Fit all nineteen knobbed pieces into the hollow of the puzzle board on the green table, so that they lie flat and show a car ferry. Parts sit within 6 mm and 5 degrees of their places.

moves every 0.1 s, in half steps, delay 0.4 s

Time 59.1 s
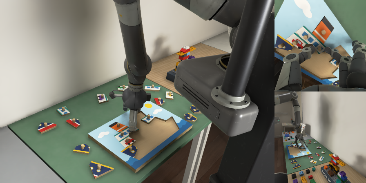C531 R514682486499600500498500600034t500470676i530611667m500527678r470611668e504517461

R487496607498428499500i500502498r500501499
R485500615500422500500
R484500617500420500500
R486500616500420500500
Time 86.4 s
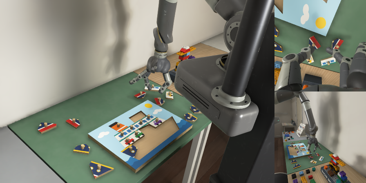C531 R542676558499600498412500547038t500469676i530622660m500529678r470616665e542520511

R498520544504512501500r500504496e498542512
R502518526502508501500i500503497e501530509
R502516513
R500510506
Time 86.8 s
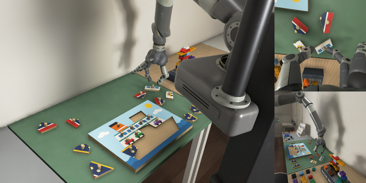C531 R542678578500600499423501564038t500469676i530621660m500529678r470621660e540533515

R500506500i500503497
hold
Ri500503497
Ri500503497
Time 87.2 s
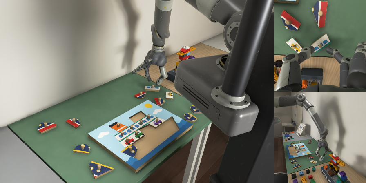C531 R542681582500600500425500567038t500469676i530620661m500529678r470624657e540538517

Ri500503497
R498502499t500504500i500506494m500497500
R498510499t500505500m500496500
R497520501m500496500
R499522502t500505500m500496500
R499520502t500504500m500496500
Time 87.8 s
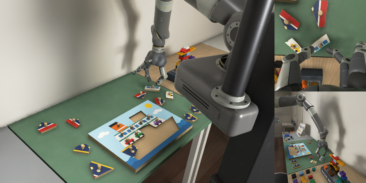C531 R542682582500600500425500566038t500469676i530617663m500529678r470624657e540538517

R502514501t500504500m500496500
R502508501t500504500m500496500
R500504500t500504500m500496500
Rt500504500m500496500
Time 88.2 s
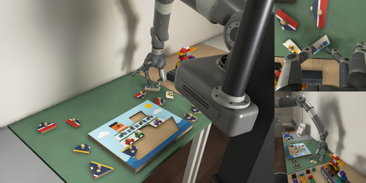C531 R541686582500600500425500566027t500474676i530619662m500525678r470624657e541542518

Rt500504500m500496500
Rt500504500m500496500
Rt500504500m500496500
Rt500504500m500496500
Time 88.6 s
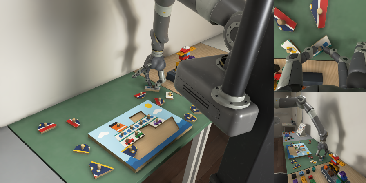C531 R542687582500600500425500566018t500479676i530619662m500520678r470624657e541543518

R500494500t500501500m500499500
R501486498t500503499i500505496m500494498r500498502
R498476493t500507497i500501499m500488495r500493506
R496468482500496500500t500509496i500496503m500486494r500493506
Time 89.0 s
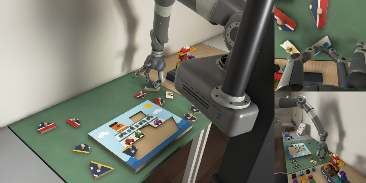C531 R542687582500600500425500566010t500483676i530619662m500516678r470624657e541543518

R489462463501486498500i500492506r500492506
R482462441501480498500t500509496i500494505m500486494r500492506
R475468418500474500500t500509497i500497502r500492506
R472476400498468499500i500499501r500492505
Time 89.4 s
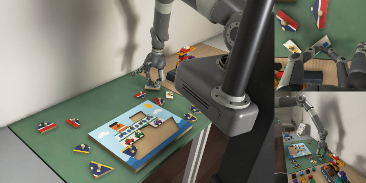C531 R541683580500600500424500565008t500484675i530617664m500514678r470619662e540538516

R469486391498464499500r500492505
R467494384498462499500i500497502r500492505
R466498381498462499500i500498501r500492505
R465500383498462499500r500493504
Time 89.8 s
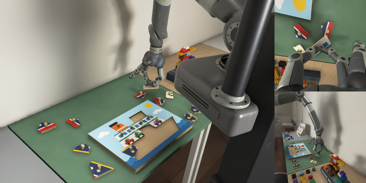C531 R536676563500600501413500549007t500484675i530609669m500514678r470610668e538523510

R467500384498462499500i500498501
R467500385500464500500i500496502
R471502397500468500500
R476506416498472499500i500496502r500498500
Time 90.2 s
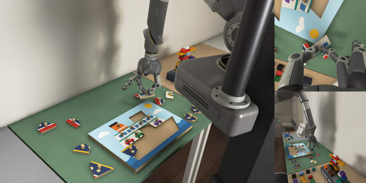C531 R529675537500600501402500522007t500484675i530607671m500514678r470600674e536513503

R483510437498480499500i500496502
R489512458498486499500i500496502r500498501
R494514475
R497514489498496499500i500497501r500498501
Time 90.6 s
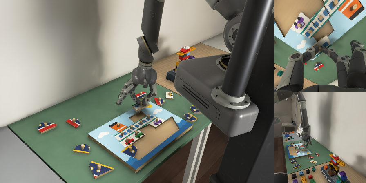C531 R522675515500600501400500496007t500484675i530603673m500514678r470598675e531509497

R499514496
R498512499499500502500i500497501
R500510500
R502506501
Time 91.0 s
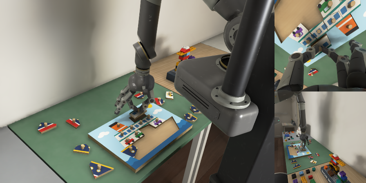C531 R521678508501600500401501489007t500484675i530598675m500514678r470596676e528511496

R500504500
hold
hold
hold
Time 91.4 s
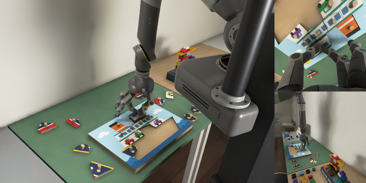C531 R521681508500600500401500489007t500484675i530596676m500514678r470594676e529514498

R502502501502504501500
R501504503503506499500
R501504503
R500506500
R500508500
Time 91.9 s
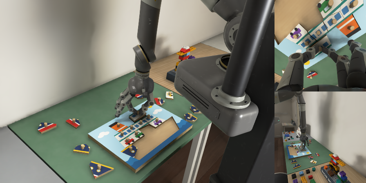C531 R521681508500600500401500489007t500484675i530596676m500514678r470594676e529514498

R500508500
R500510500
R500510500
R500508500
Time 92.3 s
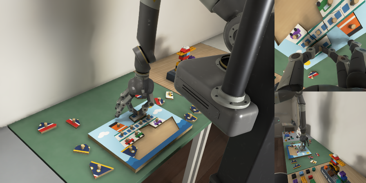C531 R521682509500600501400500491007t500484675i530596676m500514678r470594676e528515498

hold
R498502499
hold
hold
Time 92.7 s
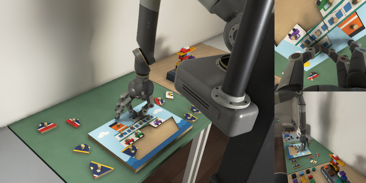C531 R521684509500600501400501491007t500484675i530596676m500514677r470594676e527517499

R500500500t500507497i500499500m500490496
Rt500502499m500496499
Rt500499500i500501500m500501500
Rt500498500i500501500m500502500
R500500500t500497500m500503500
R500498500t500496500m500504500
R500490500t500487500i500514492m500512500r500515492
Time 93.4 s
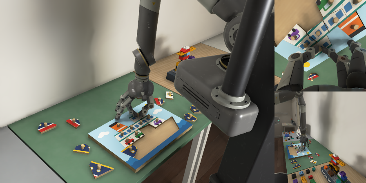C531 R521685508500600501400500491011t500482676i530596676m500516678r470594676e527517499

R499482502500502500500i500517490m500511500r500517491
R501474511500508500500i500516490m500509500r500517490
R503468522500516500500i500514490r500516489
R504470546499532502500i500511492r500513490
R507478568498548499500i500509493r500509492e503492497
R508488596498566499500i500505496r500505496e489510496
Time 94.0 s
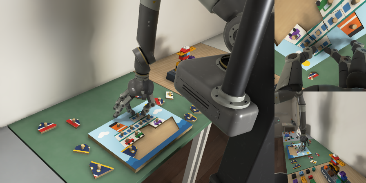C531 R521682509500600501400500493033t500471676i530609668m500527678r470608669e528514497

R509496613500578500500i500503497e482526502
R510500621500584500500e478540508
R511500620502582501500e476550509
R511504607502574501500e480552510
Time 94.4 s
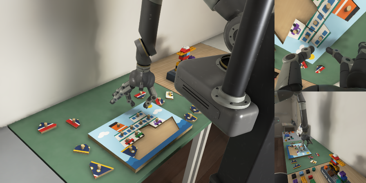C531 R522676521500600500402500522038t500469676i530622659m500529678r470622659e529512496

R509510587502562501500e485554514
R506516565502544501500e489548513
R504518546502530501500
R504518527502518501500
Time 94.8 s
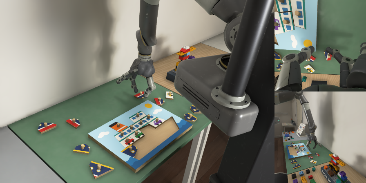C531 R524676547500600500435500576038t500468676i530624657m500529678r470625657e524523498

R503516511502508501500
R501510504
R500504500500500500500
R500502500
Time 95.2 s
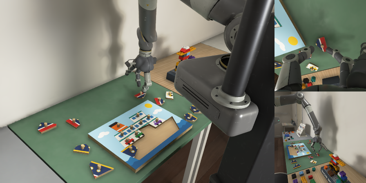C531 R525679560500600500462500592038t500468676i530624657m500529678r470625657e522532501

hold
hold
hold
R502510501t500505500m500496500
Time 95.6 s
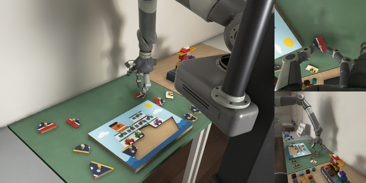C531 R525681561500600500464500593038t500468676i530624657m500529678r470624657e522534502

R501520503
R501524503t500505500m500496500
R500520500t500505500m500496500
R500514500t500505500m500496500
